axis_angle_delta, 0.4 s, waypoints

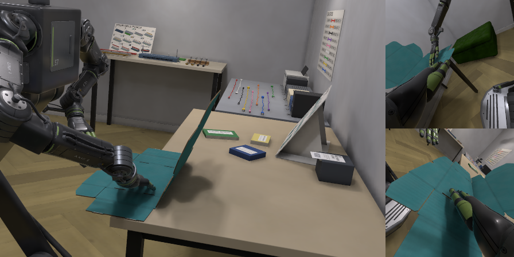R 375 -159 734, 1 13 -99, 6 99 13, 31, tips 56 104 74, 27 143 97, 5 156 99, -18 145 97, -39 120 88. L 116 96 765, 17 -22 -96, -59 76 -28, 30, tips 56 -104 74, 27 -143 97, 4 -153 102, -18 -144 98, -39 -121 88. Base. Camera 681 -1288 1293, -12 96 -26, 98 15 11

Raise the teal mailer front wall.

right position: -0.3 -1.0 -1.5; rotation: -0.96 0.29 -0.04 5.0; gripper: 1.5; thumb: 0.0 0.0 0.0; index: 0.0 -1.1 0.9; middle: -0.4 -2.4 2.1; ring: 0.1 -0.6 0.6; little: 0.0 0.2 -0.3
left position: 0.1 -0.7 -1.4; rotation: -0.68 -0.51 -0.53 1.0; gripper: 2.9; thumb: 0.0 0.0 0.1; index: 0.0 0.0 0.0; middle: 0.0 0.1 0.1; ring: 0.0 0.0 0.0; little: 0.0 -0.2 -0.3
base: 0.0 0.0 0.0
